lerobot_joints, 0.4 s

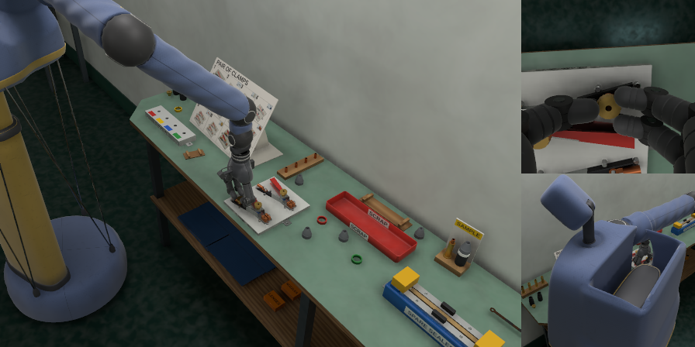R joints 90 111 -133 93 -47 -2 8, 174 -900 36, 0 0 -100, 46 89 0, 13, tips 0 -20 158, 15 15 160, -15 16 160. Torso joints 912. Base. Camera -875 -1595 1163, 67 40 -63, 52 -85 2
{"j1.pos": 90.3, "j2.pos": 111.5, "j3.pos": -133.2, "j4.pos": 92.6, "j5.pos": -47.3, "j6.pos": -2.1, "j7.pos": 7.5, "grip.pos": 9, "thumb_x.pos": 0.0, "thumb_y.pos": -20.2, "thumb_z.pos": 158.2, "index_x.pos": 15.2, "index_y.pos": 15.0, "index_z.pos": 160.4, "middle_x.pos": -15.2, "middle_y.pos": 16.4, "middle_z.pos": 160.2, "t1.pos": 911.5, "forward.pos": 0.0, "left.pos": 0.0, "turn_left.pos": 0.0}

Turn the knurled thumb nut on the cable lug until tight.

{"j1.pos": 100.1, "j2.pos": 115.1, "j3.pos": -135.8, "j4.pos": 91.6, "j5.pos": -53.8, "j6.pos": -5.4, "j7.pos": 51.8, "grip.pos": 0, "thumb_x.pos": 0.0, "thumb_y.pos": -14.9, "thumb_z.pos": 155.7, "index_x.pos": 15.2, "index_y.pos": 9.9, "index_z.pos": 157.4, "middle_x.pos": -15.2, "middle_y.pos": 11.9, "middle_z.pos": 158.0, "t1.pos": 911.8, "forward.pos": 0.0, "left.pos": 0.0, "turn_left.pos": 0.0}
